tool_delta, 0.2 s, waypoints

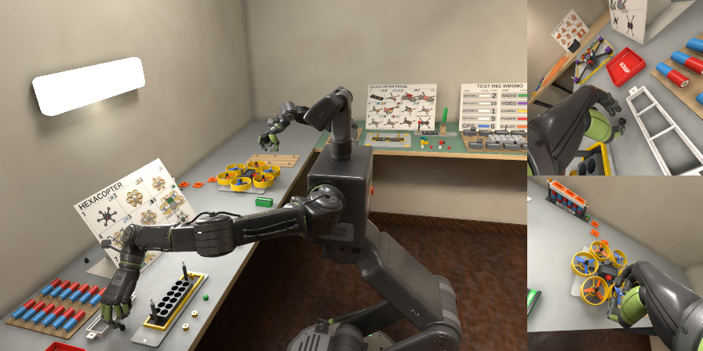R -19 581 1614, -1 100 0, -78 -1 63, 11, tips 17 29 106, 18 65 108, 6 44 74, -10 40 66, -21 39 59. L -449 733 797, -2 100 -7, 35 7 93, 23, tips 15 -28 124, 24 -66 126, 6 -66 125, -10 -40 66, -22 -39 59. Base. Camera 1590, -3 39 92, 100 8 0

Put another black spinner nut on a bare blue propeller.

R500500500500500500499t500500500i499500500m500500499r500500500l500500500 L498499514500500500499t500500500i500501500m500500500r500500499l500500499 B500500500
